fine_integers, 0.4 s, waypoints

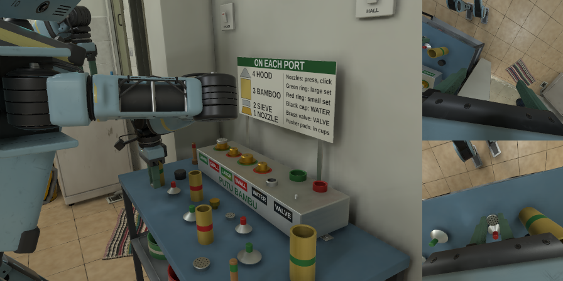R 366 -79 52, 0 -1 -100, 24 97 -1, 25. L 362 300 347, 0 1 -100, 0 100 1, 110. Base. Camera -90 -898 463, 61 73 -30, 75 -66 -7
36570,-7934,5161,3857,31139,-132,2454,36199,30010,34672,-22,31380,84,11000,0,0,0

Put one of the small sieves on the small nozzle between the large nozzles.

49309,-12082,11626,3904,31150,-146,9,36240,29992,34639,-23,31382,89,11000,-7,-9,-1
